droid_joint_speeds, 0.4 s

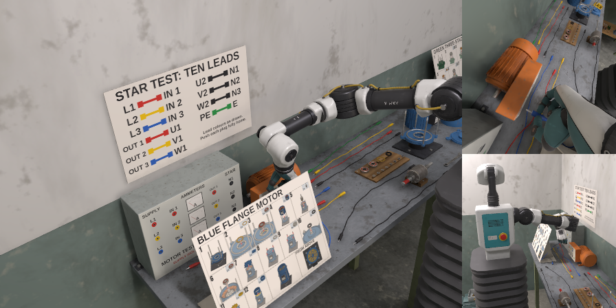R joints -2 75 84 -119 99 6, 317 -577 153, 38 -31 -87, -91 6 -42, 0, tips 18 35 106, 20 54 108, 7 45 62, -10 43 55, -22 42 50. Torso joints 448. Base. Camera 1118 217 1004, -53 -67 -52, -74 67 -9

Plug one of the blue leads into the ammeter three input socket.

[0.02, -0.02, -0.01, -0.02, 0.02, -0.01, 1.00, 0.000, 0.000, 0.000, 0.000, 0.000, 0.000, 0.000, 0.000, 0.000, 0.000, 0.000, 0.000, 0.000, 0.000, 0.000, 0.000, 0.010, -0.001, -0.001]
